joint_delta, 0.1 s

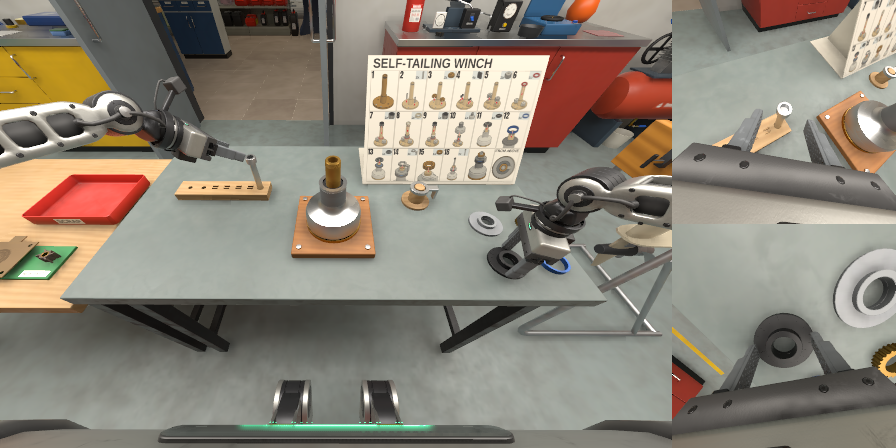R joints 98 74 -124 101 -93 64 -43, 387 -403 21, 0 0 -100, 94 -34 0, 72. L joints 89 59 -98 87 -73 35 -22, 599 254 166, 57 -48 -67, -65 -76 0, 58. Torso joints 379. Base. Head 0 50. Camera 117 0 468, 64 0 -77, 0 -100 0

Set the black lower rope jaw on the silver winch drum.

R500500500500500500500460 B500500500
